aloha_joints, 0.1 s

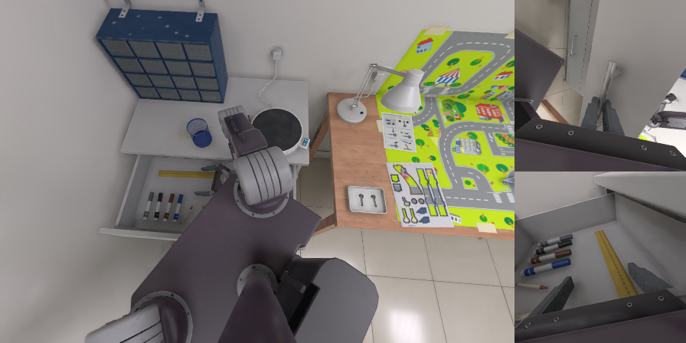R joints 35 112 102 129 79 -30, 378 -164 20, 77 40 -50, 46 -89 0, 110. L joints 58 109 116 87 35 -137, 158 59 47, 16 -82 -55, 30 -49 82, 12. Torso joints 718. Camera -25 -48 937, 22 -31 -92, -81 -58 0
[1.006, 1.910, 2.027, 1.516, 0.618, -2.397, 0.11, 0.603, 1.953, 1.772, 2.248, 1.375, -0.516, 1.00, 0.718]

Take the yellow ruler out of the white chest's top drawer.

[1.002, 1.905, 2.026, 1.511, 0.614, -2.383, 0.00, 0.607, 1.966, 1.749, 2.244, 1.367, -0.510, 1.00, 0.718]
